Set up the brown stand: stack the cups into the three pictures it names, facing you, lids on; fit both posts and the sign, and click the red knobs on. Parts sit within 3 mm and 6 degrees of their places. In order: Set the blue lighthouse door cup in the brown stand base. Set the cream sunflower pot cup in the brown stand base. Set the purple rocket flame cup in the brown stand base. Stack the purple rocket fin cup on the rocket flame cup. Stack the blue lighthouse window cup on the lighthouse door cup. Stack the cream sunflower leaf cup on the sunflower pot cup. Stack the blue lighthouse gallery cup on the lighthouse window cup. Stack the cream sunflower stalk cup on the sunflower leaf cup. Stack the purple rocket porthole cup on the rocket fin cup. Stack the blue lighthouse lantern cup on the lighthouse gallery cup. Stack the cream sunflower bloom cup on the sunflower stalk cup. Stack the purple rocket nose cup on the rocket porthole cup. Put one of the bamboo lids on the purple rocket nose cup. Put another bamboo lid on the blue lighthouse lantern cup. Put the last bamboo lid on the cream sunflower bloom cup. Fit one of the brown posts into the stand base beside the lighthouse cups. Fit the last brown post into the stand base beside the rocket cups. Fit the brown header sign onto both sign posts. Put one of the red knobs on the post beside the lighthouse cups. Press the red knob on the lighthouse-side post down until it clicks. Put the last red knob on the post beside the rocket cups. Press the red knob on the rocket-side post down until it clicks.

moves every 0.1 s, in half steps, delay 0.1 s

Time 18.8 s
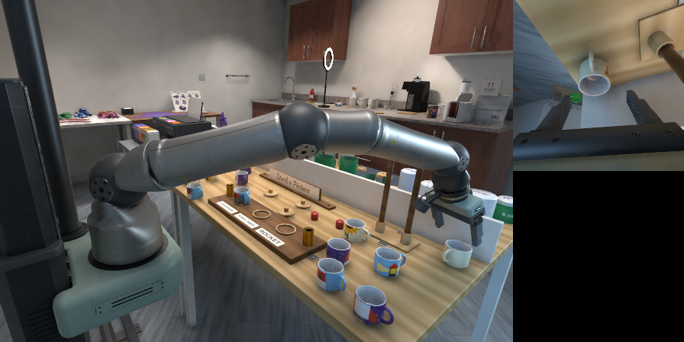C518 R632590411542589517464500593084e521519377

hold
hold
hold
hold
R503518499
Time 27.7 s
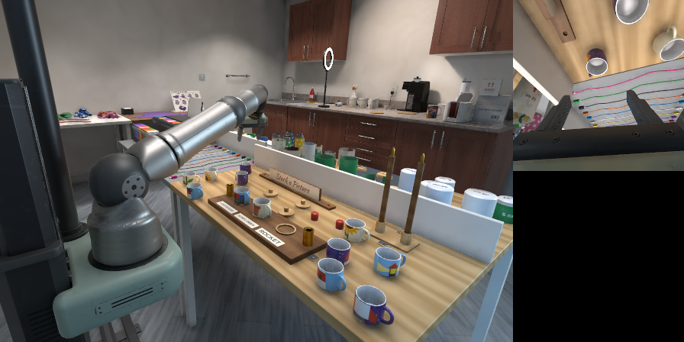C518 R493566579481590540409500458084e482523468

R503498499
hold
hold
R499516506504500502500
R495536515506500505500
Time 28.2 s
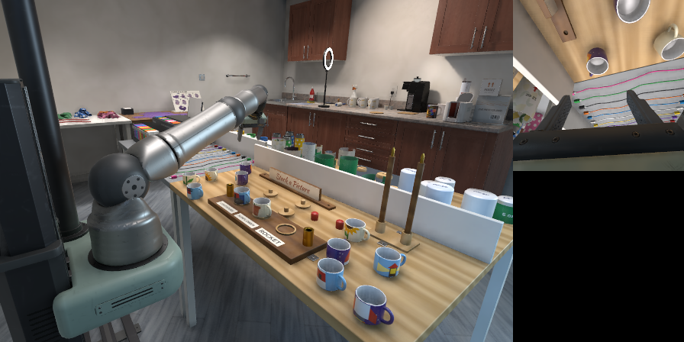C518 R494566579482590540409500458084e481523469

R491558522511500505500
R486570529514500507500
R488576530518500509500
R489578532519500507500
R490576529517500506500
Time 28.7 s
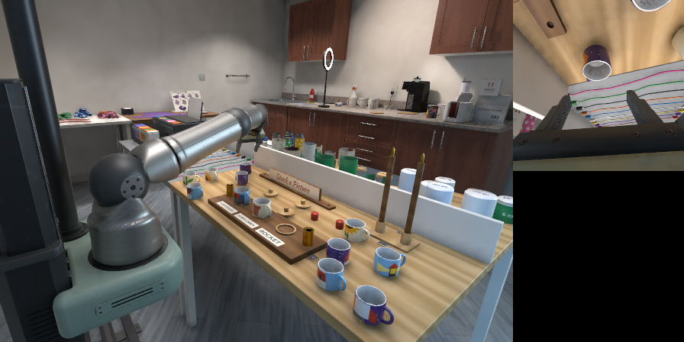C518 R490586587476582552409500458084e486534468

R490574524513500506500
R495568515509500504500
R496560507
R499548502e501532498
R500536500e501526498
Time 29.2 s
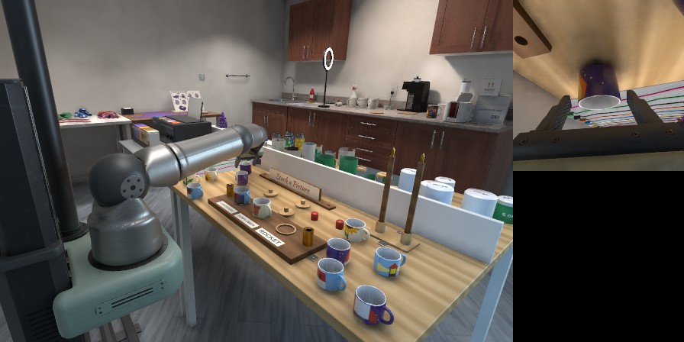C518 R489604591473577558409500458084e487545469

R500518500
R500504500
hold
hold
R500500500500500500460
R500500500500500500460
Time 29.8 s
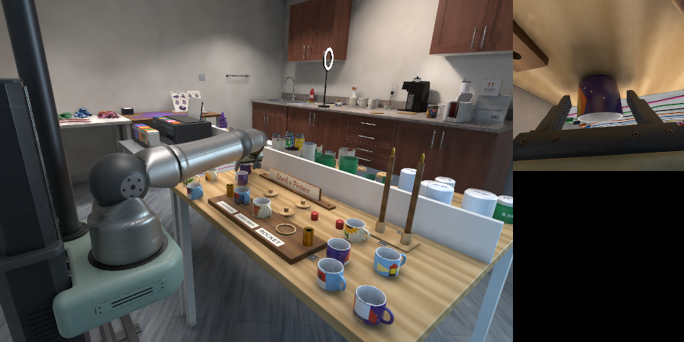C518 R489606591473577558409500458084e487547469

R500500500500500500460
R500500500500500500490
R500488500500500500490
R500470500500502500490
R504448487502508501500
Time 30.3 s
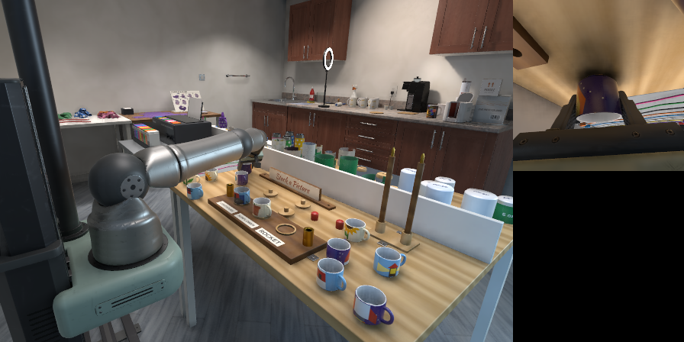C518 R489604591473577558409500458057e487547469

R511434463502518501500
R519432438500530500500
R524448416500540500500
R526466401500546500500
R530476390497550501500
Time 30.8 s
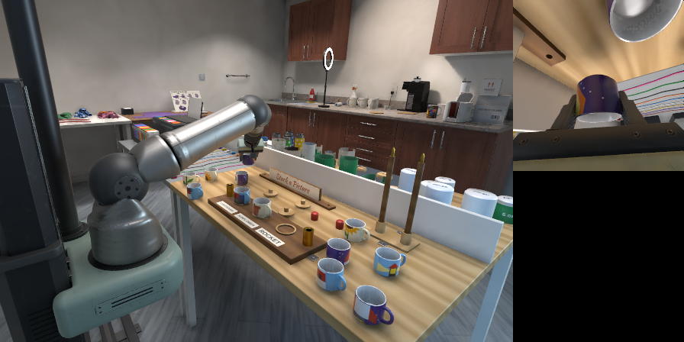C518 R494589576490576564401501484057e497521454

R531478384497554501500
R531478386497554501500
R529478392497552501500
R528480398497548501500
R526482401500548500500
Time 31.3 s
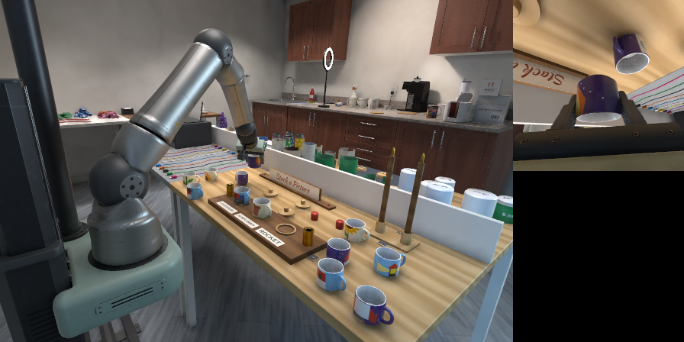C518 R503583545520577561405500532057e474482444

R526484401498548499500
R526484397498548499500
R529486392498550499500
R527488386498554499500
R529490378498558499500
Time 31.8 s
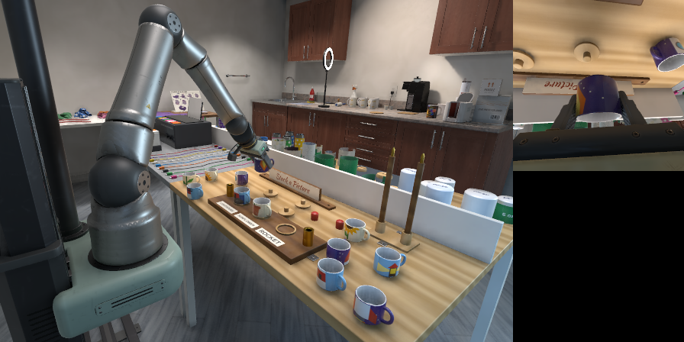C518 R512578516545577546430499571057e443469443

R530494372498558499500
R530498372498560499500
R528500371496560498500
R528502371496558500500e465512512
R526502370496558500500e482510514
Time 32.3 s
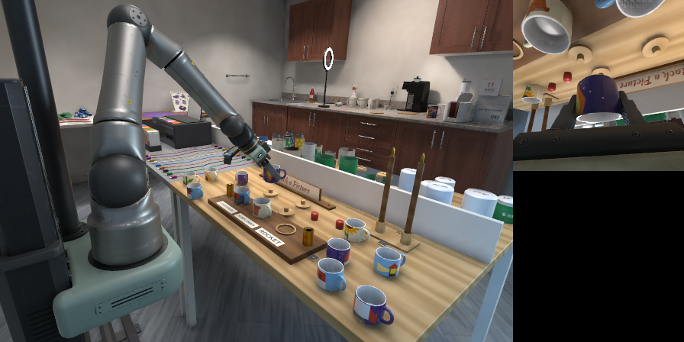C518 R520577480562577515479499598057e424469444

R526504370498560499500e491512518
R523512371498558499500
R523526376496556500500
R516550408496542500500
R509572444498526499500
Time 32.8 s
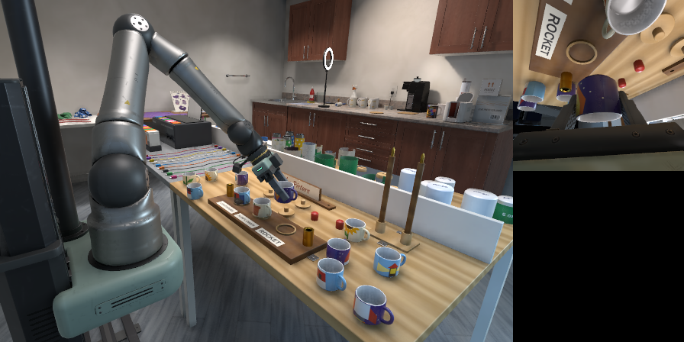C518 R527581445561577480532499595057e425473449

R504568473500512500500
R500550491
R498526499
R499510502500500500500
hold
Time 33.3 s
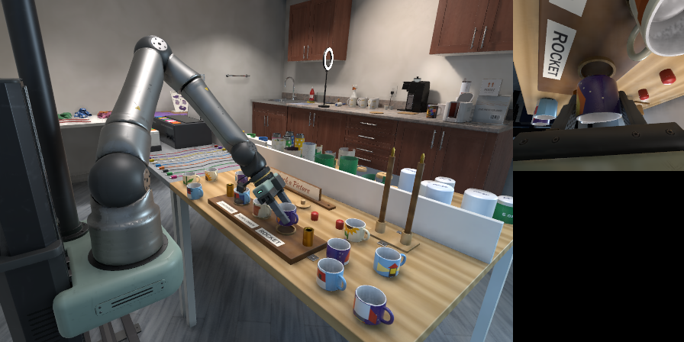C518 R528594440559577475540500592057e431484461

hold
R502514501
R504528502
R504530502
R500524500500498500500
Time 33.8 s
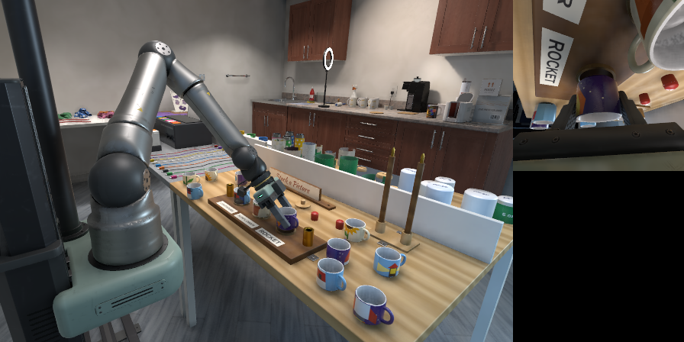C518 R529599440559577475540500592057e433487464

R500514500
hold
hold
R500502500500500500527
hold
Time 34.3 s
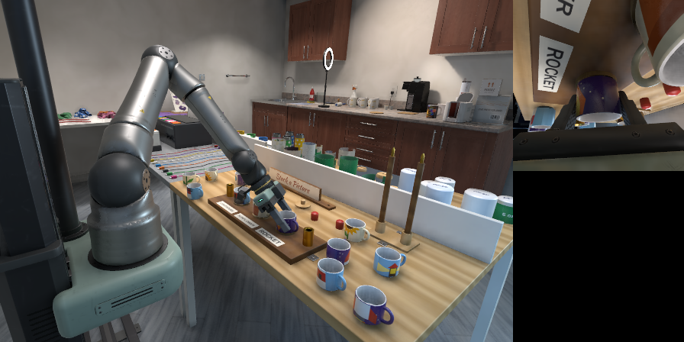C518 R529601440559577475539500592057e434489466

hold
hold
R500488500
R500468500
R502442496
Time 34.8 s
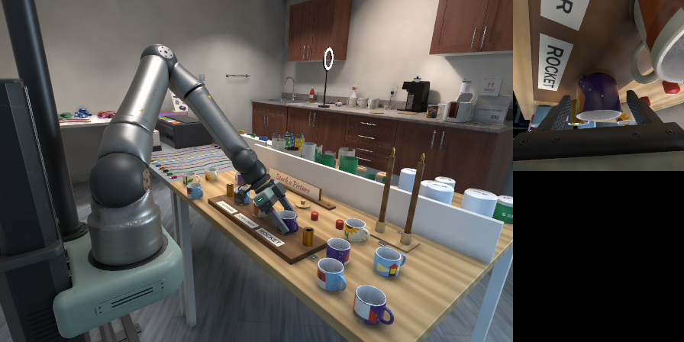C518 R529599440559576475539500592084e434489465

R504416493501500503500
R514416467503502508500
R528440429507504517500
R539472408509506522500
R539496408509504522500e592456398
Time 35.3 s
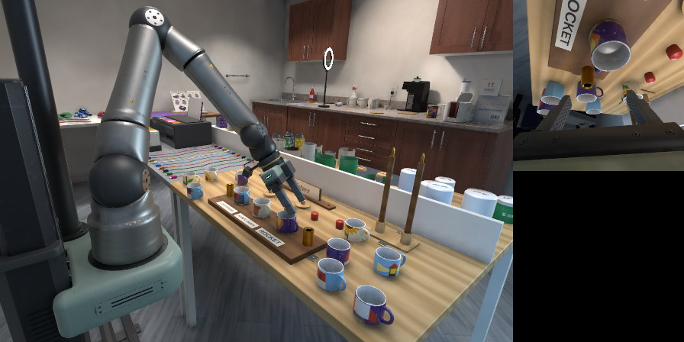C518 R533581429551583477541500591084e437470445

R535510415510504521500e586476420
R533516416510504521500e578488431
R533516414510504521500e575498439
R535516410512504521500e574508445
R540518401513504524500e580516450
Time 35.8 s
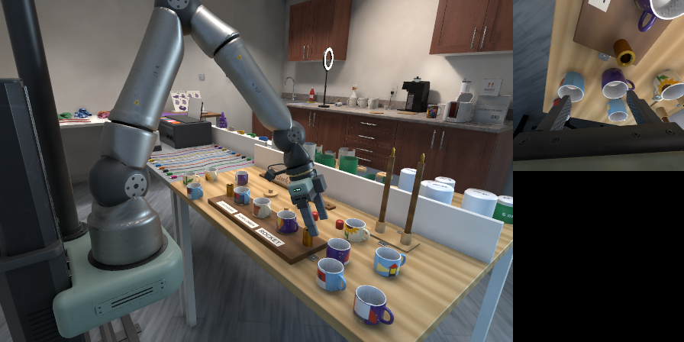C518 R544585403531594485545500589084e464464420

R542520396513504524500e586524447
R544520392514504525500e589532441
R540518391514506525500e590540439
R539518399513506524500e582544442
R533514416510504521500
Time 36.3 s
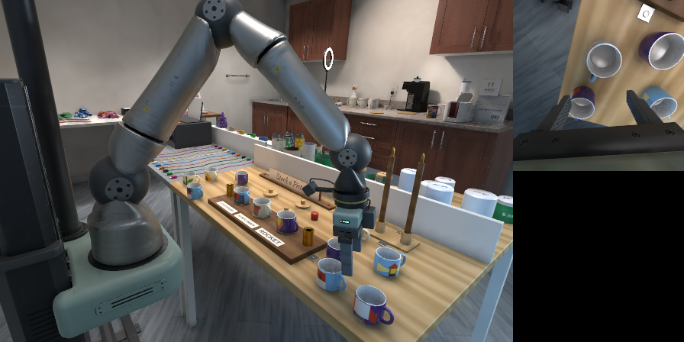C518 R555589377509599495549500587084e483471408

R523510440507502512500
R514506462504502506500
R506502483
hold
R500500500500500500500
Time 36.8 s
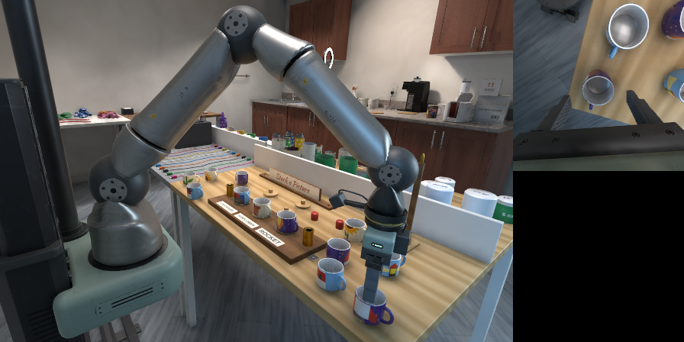C518 R559591366500600500550500586084e495478399

hold
hold
R500518500
R500538500
R500554500
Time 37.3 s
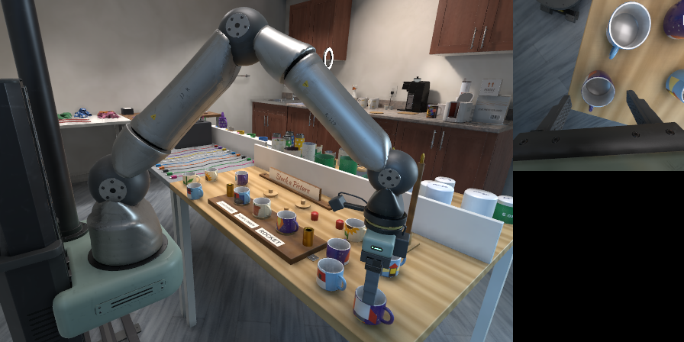C518 R559594365500600500550500586084e496479399

R500558500
R500550500
R500536500
R498518499
hold
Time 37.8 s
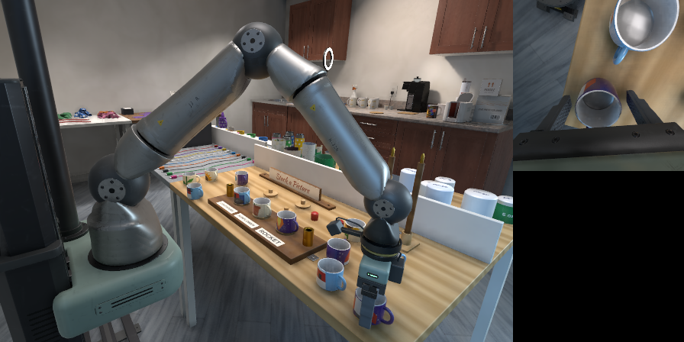C518 R559607365500600500550500586084e502485398

R499500502
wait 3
R500500500500500500460
R500500500500500500460
R500500500500500500460
R500500500500500500460
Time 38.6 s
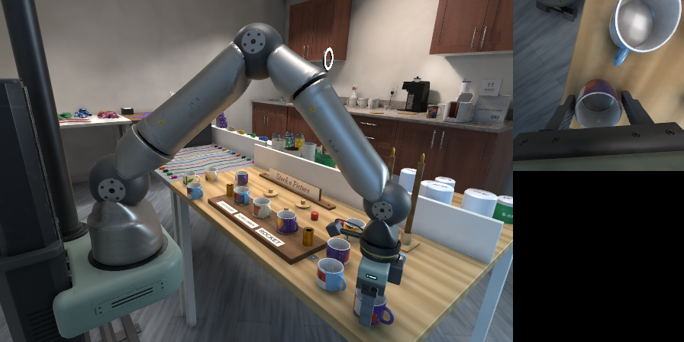C518 R559607366500600500550500586057e502486398

R500500500500500500490
R500500500500500500490
R500488500500500500490
R500468500
R499438502
R497408505
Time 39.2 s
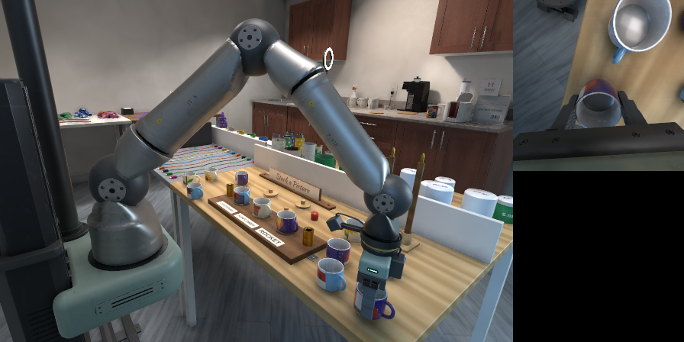C518 R559602366500600500550500587057e501484398

R488396525
R475400555
R463424584499498502500
R456452603
R451476614
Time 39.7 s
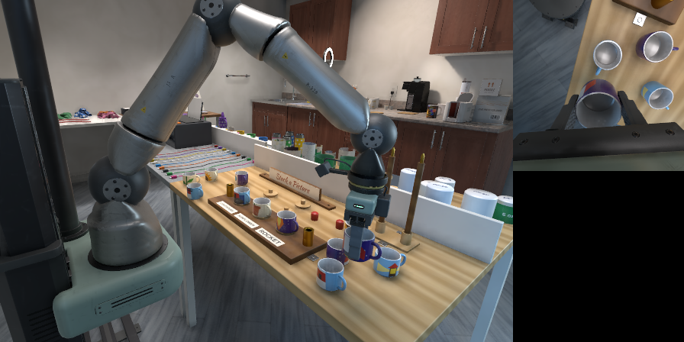C518 R553578380500600499550500587057e484470404

R449492618
R449502618502498501500
R449510618
R447518617
R448522619
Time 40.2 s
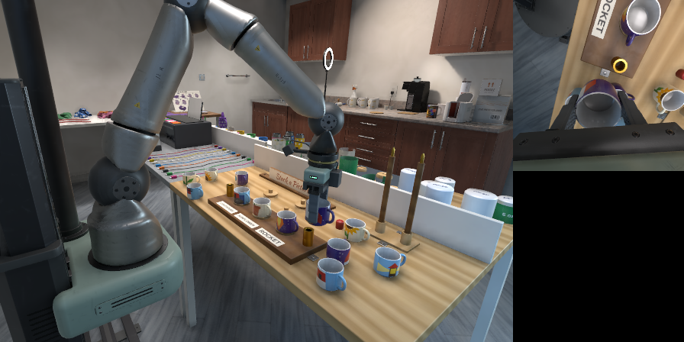C518 R537578415500600500549500587057e466463414

R452524612e475502541
R455524600
R465522581500498500500
R475514555
R487508531
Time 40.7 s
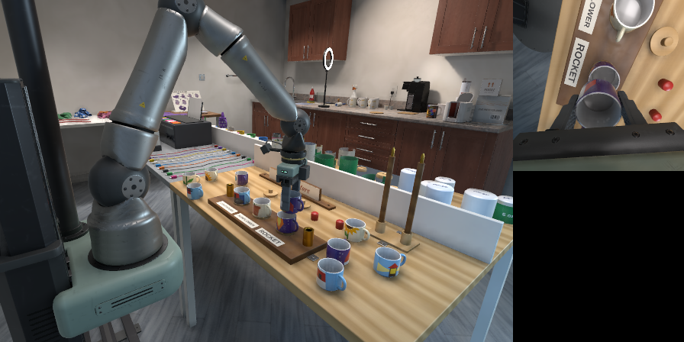C518 R526584438500600499548501588057e462464422

hold
R499500502
hold
hold
R502514501
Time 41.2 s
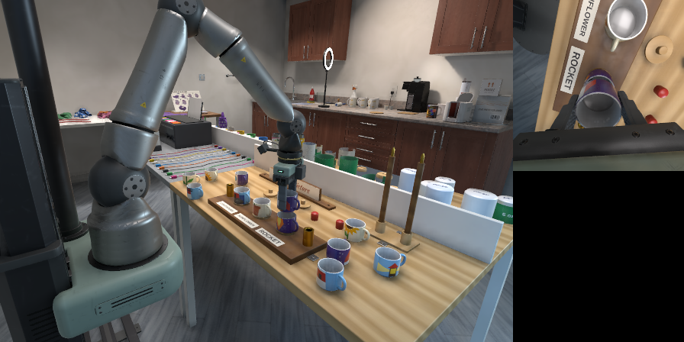C518 R525585441500600500548500588057e461464424

R500528500
R500530500
R500522500
R500512500
R500504500
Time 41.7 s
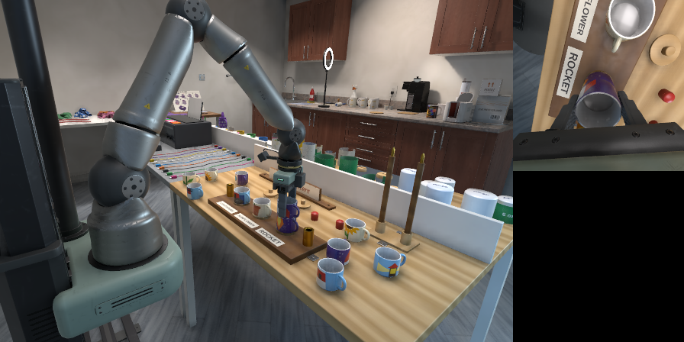C518 R525591441500600500548500588057e464467426

hold
hold
R498502499500500500527
hold
R500500500
hold
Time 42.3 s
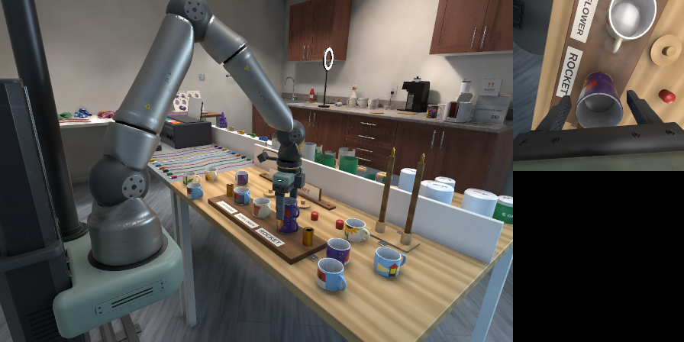C518 R525591441500600500548500588084e465467426

R500488500
R500466500
R501436498
R504406493
R513412464500502500500
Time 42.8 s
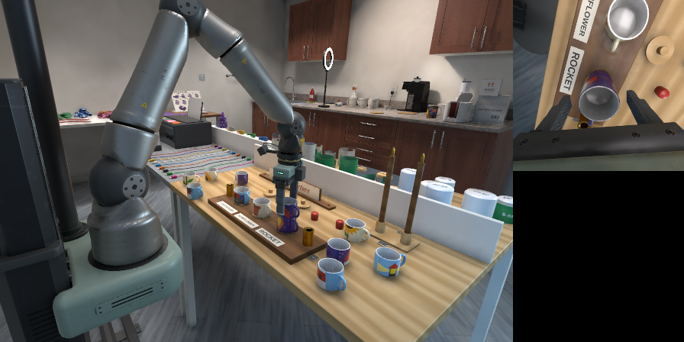C518 R525584441500600500548500588084e461464423

R528452425500506500500
R540498395500512500500
R542532387499522502500
R542552387499530502500
R544560388500532500500
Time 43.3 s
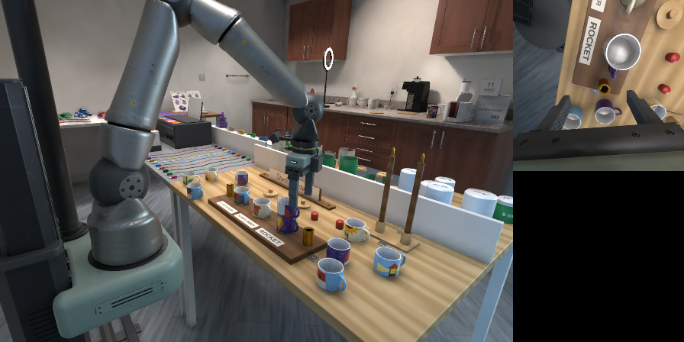C518 R533575420500600500556500583084e461461414

R540558392501534498500
R537554402498532499500
R530544421498526499500
R521530444500520500500
R511516468
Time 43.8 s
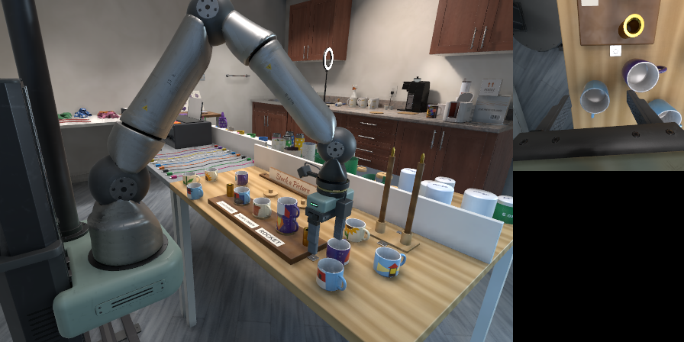C518 R544590393500600500578500563084e480470413

R504508488498504499500
hold
hold
hold
R500518500
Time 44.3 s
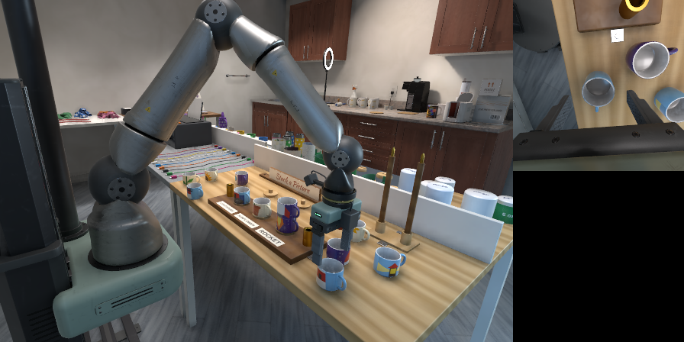C518 R545592389500600500581500558084e483471412

R501538498
R501552498
R500556500
R500550500
R500538500
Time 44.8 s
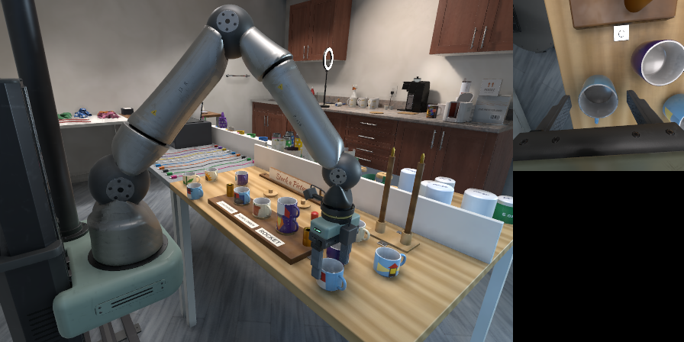C518 R545602389500600500581500558084e489476412

R500518500
hold
R500500500
hold
R500500500502500501460
R500500500502500501460
